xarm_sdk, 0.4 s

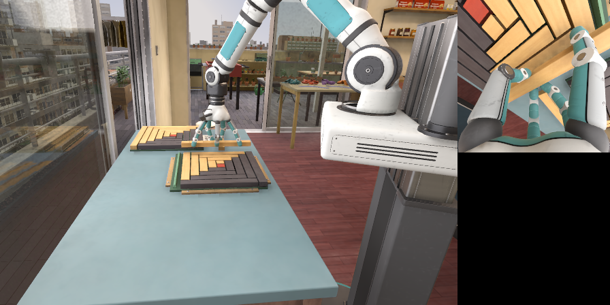R 548 -167 70, 0 1 -100, 41 -91 -1, 25, tips 0 -21 146, 89 -29 145, 11 16 146, -12 16 146, -90 -30 145. Base. Camera 193 819 424, 27 -89 -36, -95 -30 3
arm.set_servo_cartesian([547.8, -167.3, 69.9, -179.5, 0.0, 24.2])
arm.set_gripper_position(132)
arm.move_thumb(0.0, -21.0, 146.3)
arm.move_index(88.8, -29.3, 145.4)
arm.move_middle(11.3, 16.4, 146.1)
arm.move_ring(-11.6, 16.3, 145.8)
arm.move_little(-89.7, -29.5, 145.2)
base.move(0.0, 0.0, 0.0)

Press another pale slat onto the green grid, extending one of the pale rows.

arm.set_servo_cartesian([550.9, -187.4, 48.7, -179.9, 0.0, 24.4])
arm.set_gripper_position(54)
arm.move_thumb(0.0, -4.6, 137.2)
arm.move_index(88.7, -29.4, 145.4)
arm.move_middle(9.2, 2.6, 140.1)
arm.move_ring(-8.9, 2.9, 139.8)
arm.move_little(-89.6, -29.6, 145.3)
base.move(0.0, 0.1, 0.0)
